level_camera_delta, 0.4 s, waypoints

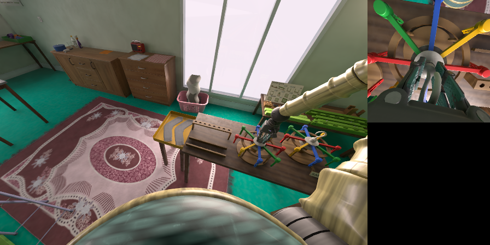R 539 695 513, 1 100 2, -87 0 50, 26. Base. Head -8 46. Camera 870, 0 72 69, 100 0 0

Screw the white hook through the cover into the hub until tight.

R499499500500591502474 B500500500 E501500
